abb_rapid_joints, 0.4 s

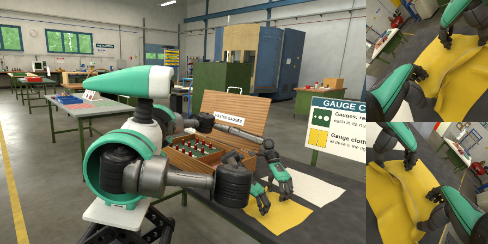R joints 92 0 -100 89 -130 95 -65, 475 105 15, 2 1 -100, 92 -39 1, 70, tips 15 4 125, 21 89 126, 4 89 125, -13 90 121, -27 90 109. L joints 91 49 -95 72 119 -54 -56, 596 215 15, 0 0 -100, -39 92 0, 60, tips 16 -9 125, 21 -85 126, 4 -85 125, -13 -84 122, -28 -87 109. Torso joints 228. Base. Camera 257 -743 573, -9 96 -25, 99 10 3
T_ROB_R: MoveAbsJ [92.2,0.0,-100.0,88.7,-130.5,94.8,-65.0], vmax, fine, tool0;
T_ROB_R: g_MoveTo 69.8;
T_ROB_R: Set_thumb [15.1,4.4,124.9];
T_ROB_R: Set_index [21.0,89.0,125.8];
T_ROB_R: Set_middle [4.4,89.3,125.2];
T_ROB_R: Set_ring [-12.5,89.7,121.5];
T_ROB_R: Set_little [-26.7,89.7,109.0];
T_ROB_L: MoveAbsJ [91.2,48.7,-95.4,72.4,119.3,-53.5,-55.9], vmax, fine, tool0;
T_ROB_L: g_MoveTo 60.4;
T_ROB_L: Set_thumb [15.7,-9.2,124.7];
T_ROB_L: Set_index [20.8,-84.7,125.6];
T_ROB_L: Set_middle [4.0,-84.6,125.1];
T_ROB_L: Set_ring [-12.6,-84.5,121.5];
T_ROB_L: Set_little [-27.6,-86.7,109.4];
Set_torso [227.7];
Set_base [0.0,0.0,0.0];

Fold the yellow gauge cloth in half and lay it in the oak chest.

T_ROB_R: MoveAbsJ [91.8,-0.3,-100.6,88.1,-130.8,94.4,-65.1], vmax, fine, tool0;
T_ROB_R: g_MoveTo 47.9;
T_ROB_R: Set_thumb [16.0,19.6,124.8];
T_ROB_R: Set_index [21.0,80.9,125.8];
T_ROB_R: Set_middle [4.5,84.1,125.0];
T_ROB_R: Set_ring [-12.5,84.7,121.5];
T_ROB_R: Set_little [-27.7,86.6,109.0];
T_ROB_L: MoveAbsJ [90.5,48.2,-95.2,71.3,119.9,-53.7,-57.1], vmax, fine, tool0;
T_ROB_L: g_MoveTo 59.4;
T_ROB_L: Set_thumb [14.3,-10.6,124.9];
T_ROB_L: Set_middle [4.1,-84.7,124.9];
T_ROB_L: Set_little [-27.5,-86.7,109.4];
